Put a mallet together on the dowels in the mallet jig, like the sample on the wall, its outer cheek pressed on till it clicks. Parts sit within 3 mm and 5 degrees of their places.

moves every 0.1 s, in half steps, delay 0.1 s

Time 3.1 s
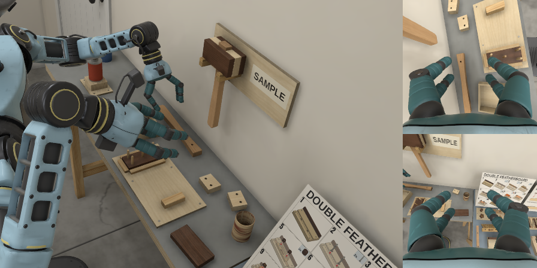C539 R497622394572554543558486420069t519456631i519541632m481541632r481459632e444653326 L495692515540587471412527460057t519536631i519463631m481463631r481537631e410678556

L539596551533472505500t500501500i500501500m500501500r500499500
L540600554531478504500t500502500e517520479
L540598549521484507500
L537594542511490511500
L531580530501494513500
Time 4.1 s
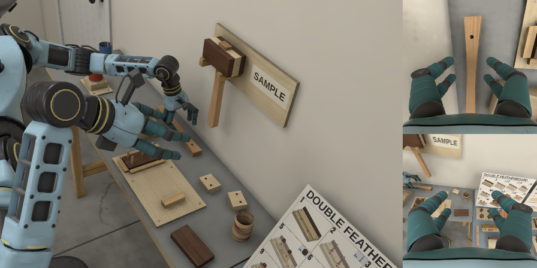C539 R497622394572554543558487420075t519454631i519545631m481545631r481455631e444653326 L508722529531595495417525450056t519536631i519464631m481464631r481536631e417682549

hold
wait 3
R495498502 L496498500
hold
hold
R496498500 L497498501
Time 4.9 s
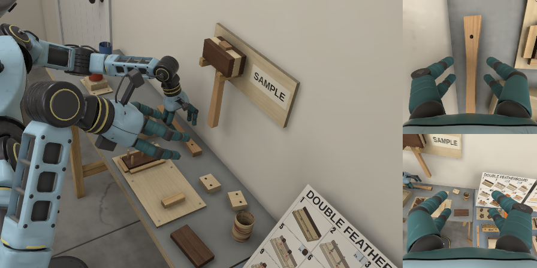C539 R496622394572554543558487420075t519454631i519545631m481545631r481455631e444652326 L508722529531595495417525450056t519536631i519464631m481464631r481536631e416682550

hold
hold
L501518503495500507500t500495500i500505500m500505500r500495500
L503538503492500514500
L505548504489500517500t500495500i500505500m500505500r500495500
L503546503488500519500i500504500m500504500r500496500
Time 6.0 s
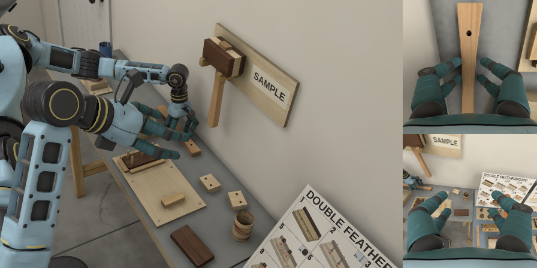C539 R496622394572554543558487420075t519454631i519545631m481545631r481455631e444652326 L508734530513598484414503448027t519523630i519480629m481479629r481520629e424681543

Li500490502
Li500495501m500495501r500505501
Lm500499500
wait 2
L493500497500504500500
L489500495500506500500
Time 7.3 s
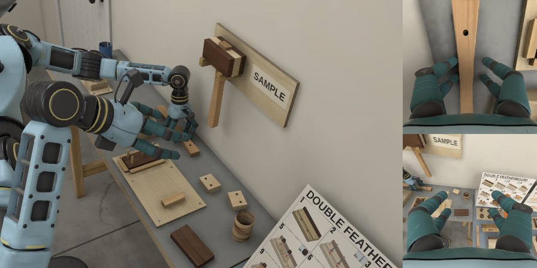C539 R496622394572554543558487420075t519454631i519545631m481545631r481455631e444652326 L507735529510598482413500451042t519529631i519471631m481471631r481529631e425681543

Lt500489500i500512500m500511500r500489500
hold
Lt500488500i500512500m500511500r500488500
L497500501t500499499i500504498m500503499r500497499
Lt500489496i500518493m500517494r500484494
Lt500479490i500532483m500531484r500472485
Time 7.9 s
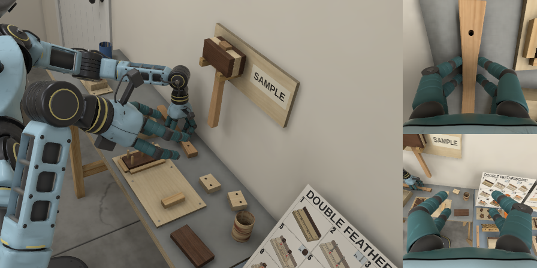C539 R496622394572554543558487420075t519454631i519545631m481545631r481455631e444652326 L507735529510598482413500451022t519520631i519481631m481481630r481518630e425681543

Lt500473487i500538477m500537478r500465479
Lt500474487
L497486501i500538476m500536478
L497466501
L496436498500498500500
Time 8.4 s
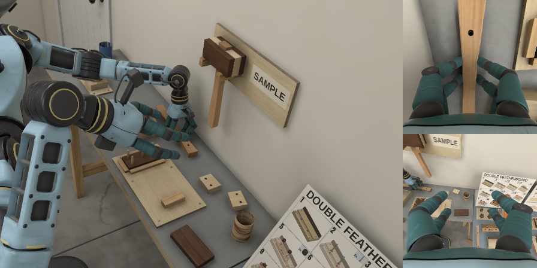C539 R496622394572554543558487420075t519454631i519545631m481545631r481455631e444652326 L507733529510598482413500451020t519518630i519482630m481482630r481517630e424681544

L496408494500494500500e505480509
L490400483500484500500
L483414469500472500500
L477436456500460500500
L475454451500454500500
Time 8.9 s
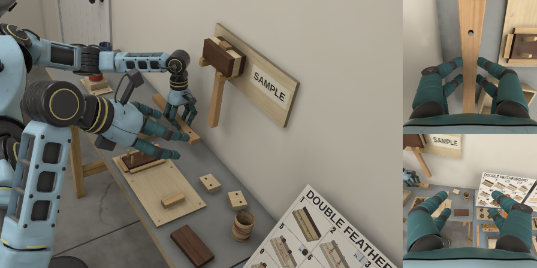C539 R496622394572554543558487420075t519454631i519545631m481545631r481455631e444653326 L505718526513598483418501442020t519518630i519482630m481482630r481517630e424678546

L473466450499452502500
L475474452497450501500
L477480458497450501500
L479488463500450500500e497520486
L482494466500452500500
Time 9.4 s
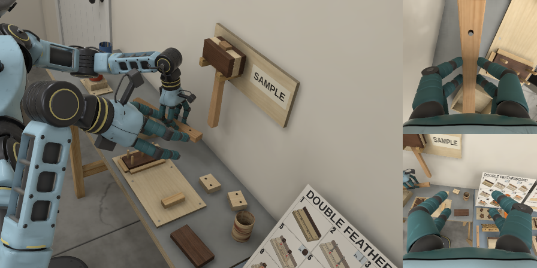C539 R496622394572554543558487420075t519454631i519545631m481545631r481455631e444652326 L501711516518598489446500416020t519518630i519482630m481482630r481517630e422681545

L484496467500452500500
L483498469500450500500
L483498469499450502500e504500495
L483498469499450502500e506492502
L484498471500452500500e508486506
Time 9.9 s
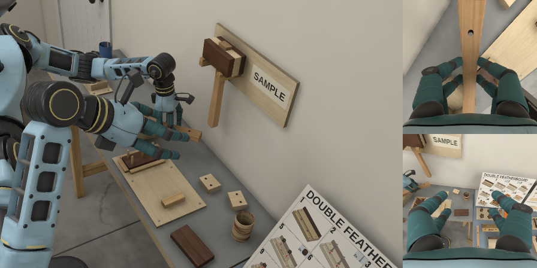C539 R496622394572554543558487420075t519454631i519545631m481545631r481455631e444652326 L498711509520598496478500402019t519518630i519482630m481482630r481517630e422683543

L486498472500452500500e509486504
L485498474500452500500e512484503
L487498475498450499500e513484501
L486498477498450499500e514482502
L488500477500450500500e518480499
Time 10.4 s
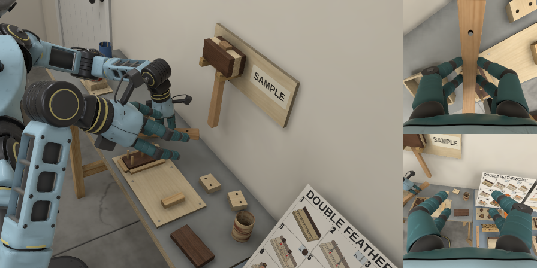C539 R496622394572554543558487420075t519454631i519545631m481545631r481455631e444652326 L496711504521598502510500400019t519518630i519482630m481482630r481517630e424681544

L488498477499450502500e519480497
L488498477499450502500e519480495
L487498479500450500500e520476498
L487498479500452500500e522470499
L487498479500452500500e521474496
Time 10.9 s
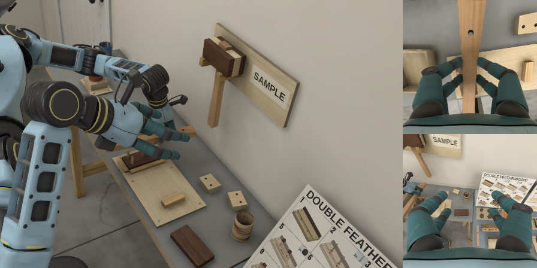C539 R496622394572554543558487420075t519454631i519545631m481545631r481455631e444652326 L493711499519598510547500412019t519518630i519482630m481482630r481517630e428676544

L489498480500452500500e523472492
L489500480500450500500e525468493
L489500480498450499500e525464493
L489498480498450499500e525462493
L489498480498450499500e524468489
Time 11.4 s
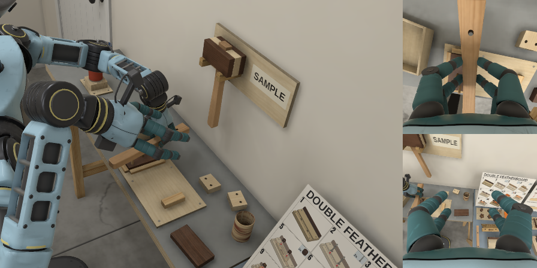C539 R496622394572554543558487420075t519454631i519545631m481545631r481455631e444652326 L491711495514598516574500433019t519518630i519482630m481482630r481517630e433669543

L490498483499450502500e524464489
L490500483499450502500e523464488
L492500484500450500500e522472483
L491500485500450500500e518480484
L491500485500452500500e518480484
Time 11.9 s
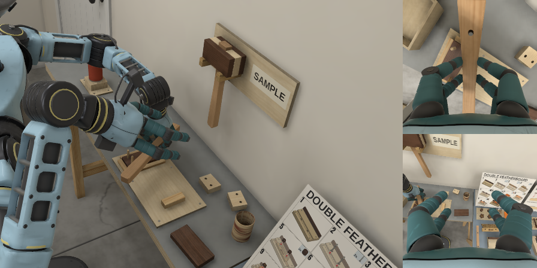C539 R496622394572554543558487420075t519454631i519545631m481545631r481455631e444652326 L490712491508598520593500463019t519518630i519482630m481482630r481517630e437663540

L489500485500452500500e518478484
L491500485500452500500r500467481e517474485
L491500485498450499500e515482485
L491500485498450499500e516480483
L491498485498450499500e513484484
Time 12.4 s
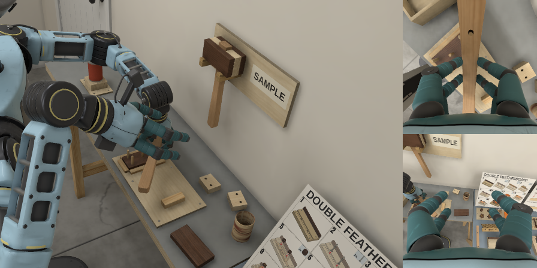C539 R496622394572554543558487420075t519454631i519545631m481545631r481455631e444652326 L488712488501598521600500497019t519518630i519482630m481482630r481517630e440659537

L491500485500452500500e511488485
L492500484500450500500e509496484
L489500485500450500500e511490485
L491500485500452500500e510486487
L491500485498452499500e510488487
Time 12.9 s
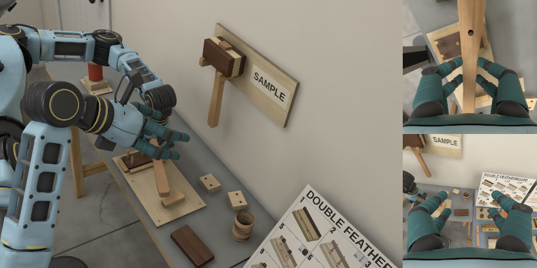C539 R496622394572554543558487420075t519454631i519545631m481545631r481455631e444652326 L487712485494598520596500529019t519518630i519482630m481482630r481517630e442657534

L493502486498456499500
L491508490498464499500
L492520492500474500500
L495532496
L496532498500492500500
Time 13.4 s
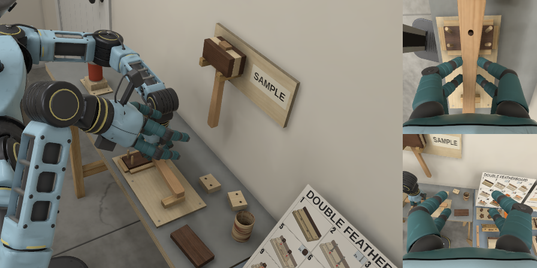C539 R496622394572554543558487420075t519454631i519545631m481545631r481455631e444652326 L486715482489598518584500554019t519518630i519482630m481482630r481517630e443657532

L497522501
hold
hold
hold
hold
L497500501496498500500
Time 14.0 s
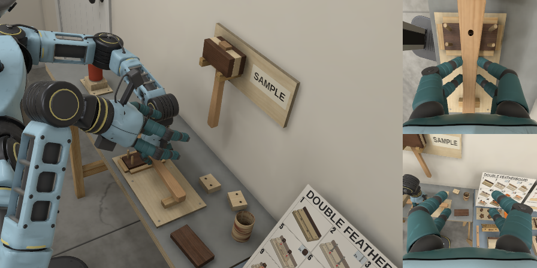C539 R496622394572554543558487420075t519454631i519545631m481545631r481455631e444652326 L486718482489598518584500555019t519518630i519482630m481482630r481517630e443659532

L497500503493498501500
L497504503
L497506503
L497508501
L498510499
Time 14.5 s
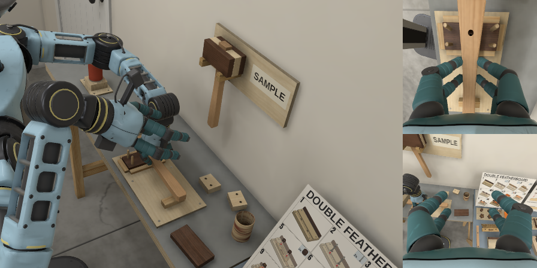C539 R496622394572554543558487420075t519454631i519545631m481545631r481455631e444652326 L486719482488598515583502555019t519518630i519482630m481482630r481517630e443659533

L498510499
L497510501
hold
hold
hold
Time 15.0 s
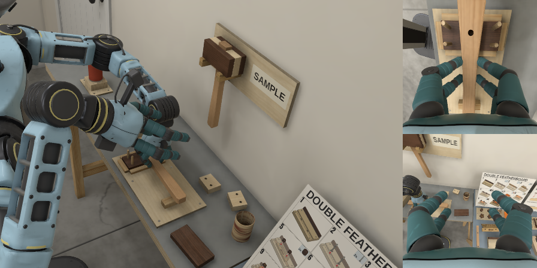C539 R496622394572554543558487420075t519454631i519545631m481545631r481455631e444652326 L486721482488598515583502555019t519518630i519482630m481482630r481517630e442660532

hold
L499506502499498497500
L499512502
L497518501
L497520501
L497520501
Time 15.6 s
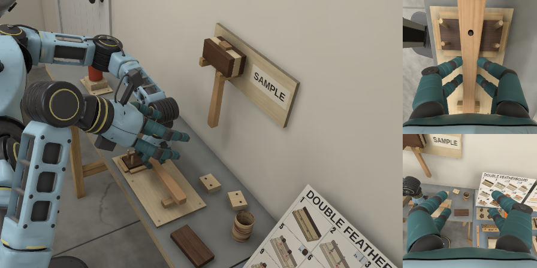C539 R496622394572554543558487420075t519454631i519545631m481545631r481455631e444652326 L486724482488598514583502556019t519518630i519482630m481482630r481517630e442662532

L497520501
L497518501500500500500
L497516501
L497512501502500501500
L498508499
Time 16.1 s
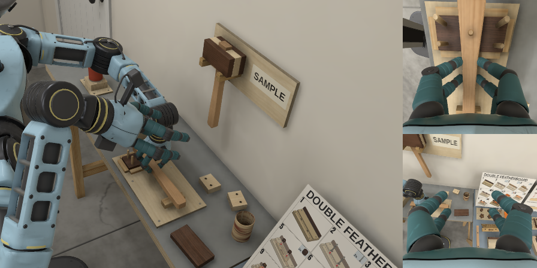C539 R496622394572554543558487420075t519454631i519545631m481545631r481455631e444652326 L486728482488598515583502556019t519518630i519482630m481482630r481517630e442663531

L498504499502500501500
L497502501
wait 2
Lt500487495i500521490m500520491r500482493
Lt500501500i500501500m500500501r500501500
Lt500502500i500498500m500498500r500502500
Lt500504500i500496500m500496500r500504500
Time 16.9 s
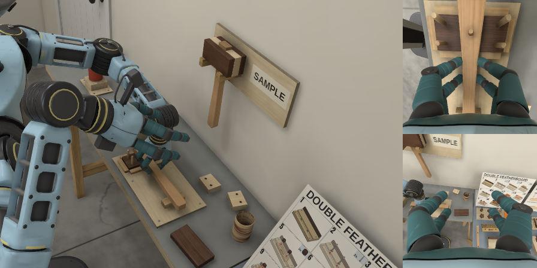C539 R496622394572554543558487420075t519454631i519545631m481545631r481455631e444652326 L486728482487598516583502556023t519520630i519481631m481481631r481519630e442663531

Lt500508500i500491500m500492500r500508500
Lt500510501i500490500m500490500r500510501
Lt500506501i500493500m500493500r500508501
Lr500504501
Lm500499500
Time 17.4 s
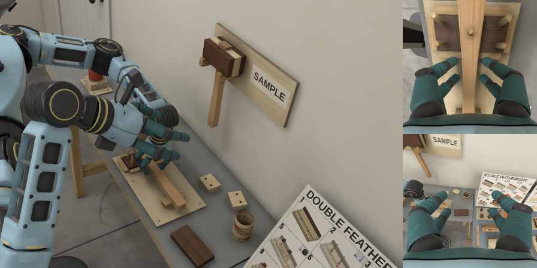C539 R496622394572554543558487420075t519454631i519545631m481545631r481455631e444652326 L486729482487598516583502556042t519529631i519471631m481471630r481529631e442664531

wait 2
R500510494505502504500 L497478501m500500501
R506524485513504510500 L497456501
R515542476522508516500 L492426508
R523560475528510521500 L484410517502500501500
R535580495529512525500 L461416540504500500500
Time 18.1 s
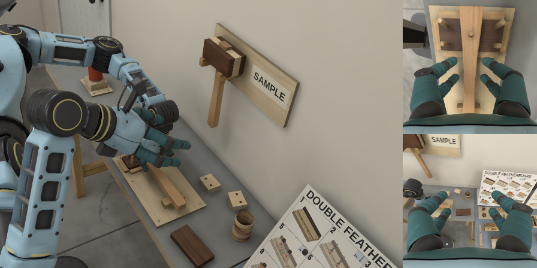C539 R498625392571554545557494418076t519454631i519545631m481545631r481455631e445658327 L486723483488598515583502556042t519529631i519471631m481471631r481529631e442661532

R545594521528512527500 L438432565505502498500e463454573
R551602548523510527500 L421450584e446454588
R552606563520508526500 L410460595506500500500
R550606573518508525500 L409464596
R543606579515508521500 L408468596
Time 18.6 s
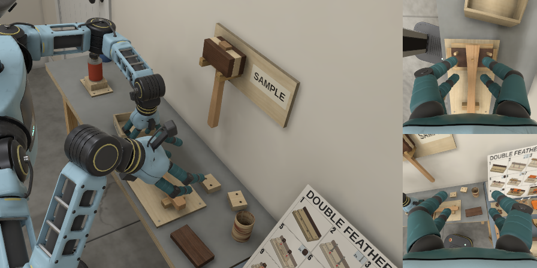C539 R508646398563558551549522416076t519454631i519545631m481545631r481455631e444674332 L473709497490598519583498555042t519529631i519471631m481471631r481529631e431651550

R533602588511506520500 L409468596500498504500
R523598599507504518500 L408468596498498506500
R515594604504502517500 L411468593
R507592607502502516500e552480520 L419472585496500505500
R505590606499500513500e562520548 L434476570496500505500
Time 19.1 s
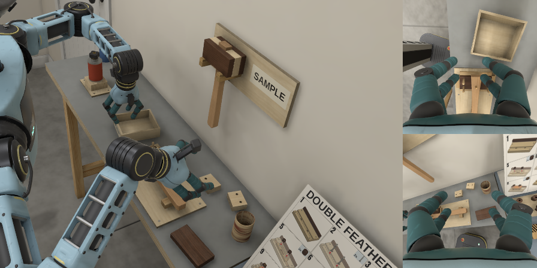C539 R515667417556564553542533416076t519454631i519546631m481546631r481455631e449670332 L455702516489598518583499556042t519529631i519471631m481471631r481529631e409648565

R506588609497500512500 L450482553
R510588611492498508500 L468488534
R511586613488496503500
R515586613484494497500
R520584613479492493500
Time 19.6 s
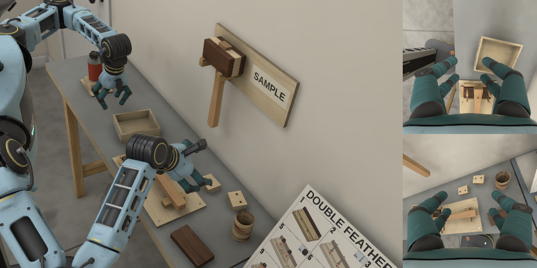C539 R517685438551570550540533414076t519454631i519546631m481546631r481454631e462681350 L447699524487598516583501556042t519529631i519471631m481471631r481529631e399647568

R525584610475490487500 L496500498
R530584610470490483500
R532584609469488480500
R534584605469488480500
R535584591474490485500
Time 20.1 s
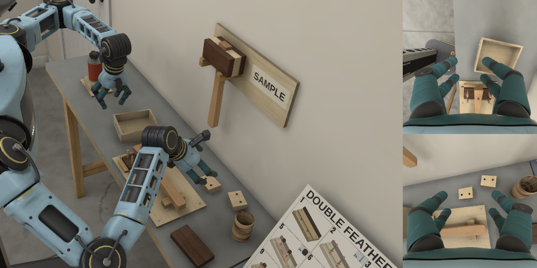C539 R523703461554574541548513413076t519454631i519546631m481546631r481454631e470687373 L447699524487598516583502556042t519529631i519471631m481471631r481529631e399647568

R537586572479492487500
R534576547
R530562528
R519538510
R510520502
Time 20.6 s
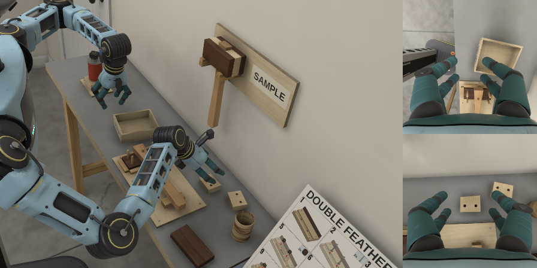C539 R530718474557575535552500414076t519454631i519546631m481546631r481454631e471688384 L447699525487598516583502556042t519529631i519471631m481471631r481529631e399647568

hold
hold
hold
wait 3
R500498496 L499498497
hold
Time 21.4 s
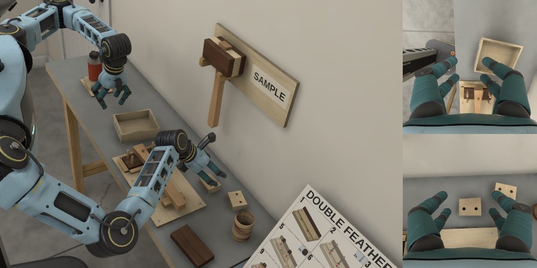C539 R531720474557574535552500415076t519454631i519546631m481546631r481454631e471688384 L447699524487598516583502556042t519529631i519471631m481471631r481529631e399647568

R500498496
hold
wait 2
R505514504t500504500i500496500m500496500r500504500
R513530510t500507500i500490500m500490500r500510500
R515542511t500503500i500497500m500497500r500503500e504496517
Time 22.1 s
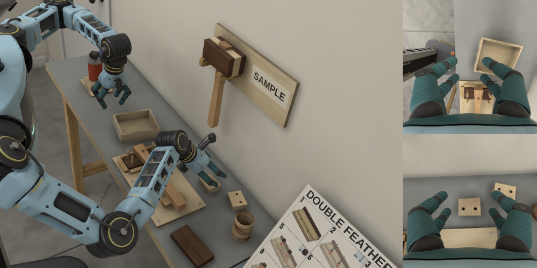C539 R532721474557574535552500415073t519455631i519544631m481544631r481456631e471688385 L447699524487598516583502556042t519529631i519471631m481471631r481529631e399647568

R513548510t500499500i500502500m500502500r500499500e505496515 L499500497
R509548504r500496500
R504544502i500503500m500503500
R501528498r500498500
hold
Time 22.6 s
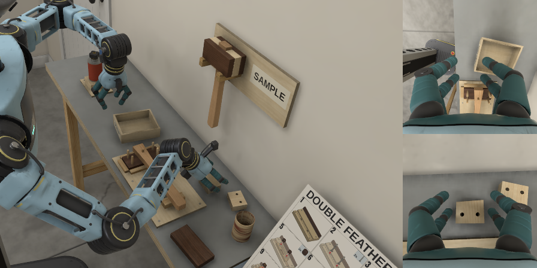C539 R535731476557575535552500414071t519456631i519544631m481544631r481457631e471689387 L447699524487598516583502556042t519529631i519471631m481471631r481529631e399647568

hold
hold
hold
Rt500507501i500494500m500494500r500506500
Rt500504500i500496500m500496500r500504500
Rt500513499i500481498m500481498r500519498
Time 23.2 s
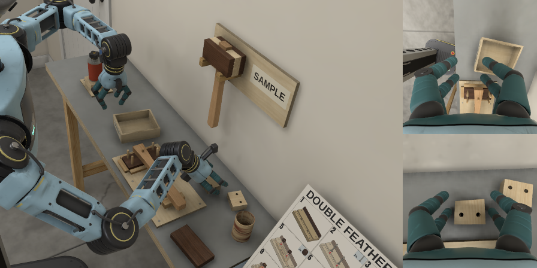C539 R535732476557574535552500415067t519459631i519542631m481542631r481458631e471689387 L447699524487598516583502556042t519529631i519471631m481471631r481529631e399647568

Rt500505500i500495500m500495500r500505500
Rt500505500i500495500m500495500r500505500
Rt500506499i500491498m500487498r500513498
R498496499t500515497i500476494m500473494r500527494
R498478499t500517496i500473492m500470492r500530492
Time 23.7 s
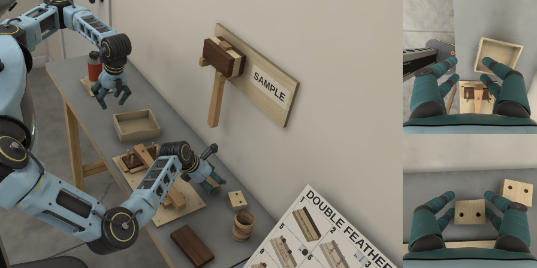C539 R535732476557574535552500415044t519469630i519529630m481535631r481465631e471689387 L447699524487598516583502556042t519529631i519471631m481471631r481529631e399647568

R496452498t500496501i500508501m500498500r500502500
R487422499i500517504m500498500r500503500
R472406504t500488503
R438416513m500496500e514480497
R405440521m500495500r500505500e512482498
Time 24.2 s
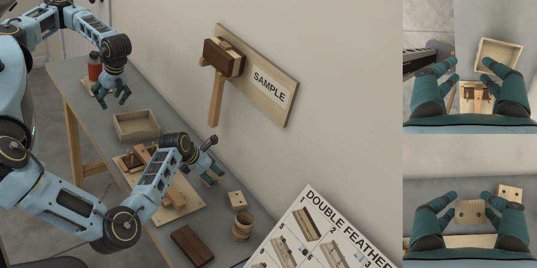C539 R532720476557574535552500415045t519469631i519530631m481536631r481465631e473686386 L447699524487598516583502556042t519529631i519471631m481471631r481529631e399647568

R380464528m500494500r500506500e513480501
R366478530500498500500e516478509
R361484531m500493499r500507499e520468519
R359488532e526458531
R361488531499498502500m500492499r500508499e529448545
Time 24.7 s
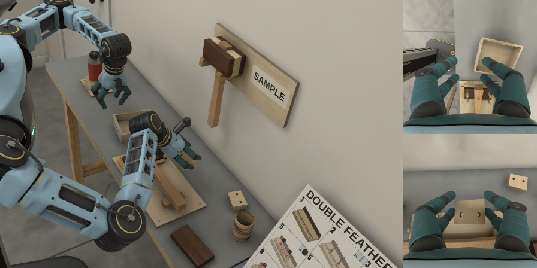C539 R508713482558574535553500415048t519468631i519532631m481535632r481465631e477680388 L447699524487598516583502556042t519529631i519471631m481471631r481529631e399647568

R361488531e528442557
R364488529499498502500m500491499r500508499e522438570
R367490527499498502500r500509499e516436581
R384494523e509444577
R406504517m500490499r500510499e502454568
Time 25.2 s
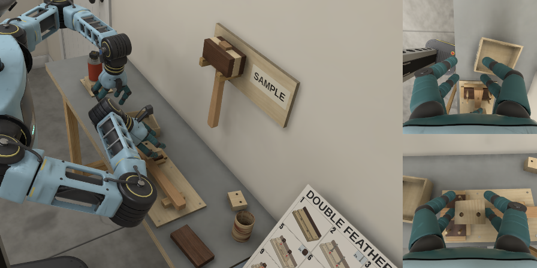C539 R480711489557574536554500416048t519468631i519532631m481535631r481465631e481669401 L447699524487598516583502556042t519529631i519471631m481471631r481529631e399647568

R439520511m500490498e499466549
R468532504m500489498r500511498e496486529
R487528499e497498512
Rm500488498r500512498e499502502
hold
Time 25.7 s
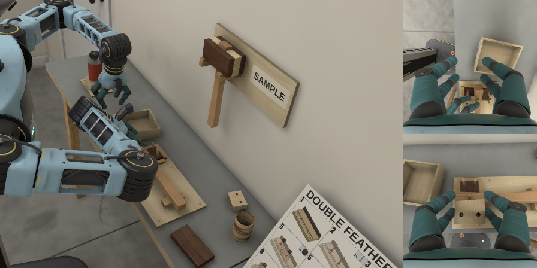C539 R471715491557574536554500416048t519468631i519532631m481535631r481465631e481665408 L447699524487598516583502556042t519529631i519471631m481471631r481529631e399647568

Rr500512498
Rm500487498r500513498
hold
R499500497501498498500m500486498
R499502497501496498500r500514498
R499504497
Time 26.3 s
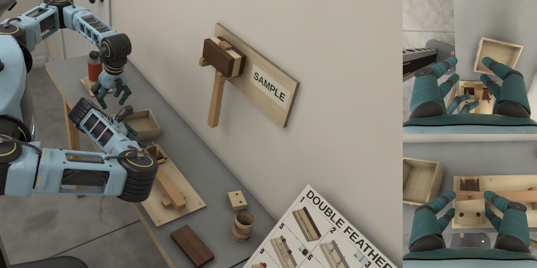C539 R470715491556574537555500416048t519468631i519532631m481535631r481465631e481665407 L447699524487598516583502556042t519529631i519471631m481471631r481529631e399647568

R499506497501498498500m500485498r500515498
R499508497
R499510497
R499510497m500484497r500516497
R499510497
